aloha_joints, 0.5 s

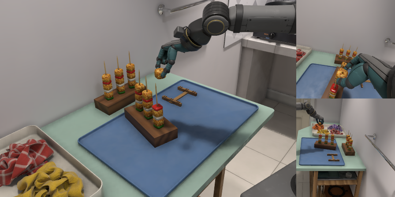R joints -119 -23 -72 97 -42 49 73, 463 250 244, 5 48 -88, 99 -12 -1, 14, tips 13 19 104, 13 54 105, 6 38 53. Torso joints 383. Base. Camera -141 634 578, 75 -42 -51, -51 -86 -5
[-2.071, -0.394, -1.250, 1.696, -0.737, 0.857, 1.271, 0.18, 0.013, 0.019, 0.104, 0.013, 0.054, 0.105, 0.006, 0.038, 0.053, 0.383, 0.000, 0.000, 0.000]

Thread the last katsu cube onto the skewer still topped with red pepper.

[-2.246, -0.474, -1.419, 1.594, -0.707, 0.862, 1.068, 0.00, 0.014, 0.032, 0.101, 0.015, 0.042, 0.101, 0.006, 0.037, 0.053, 0.383, 0.000, 0.000, 0.000]
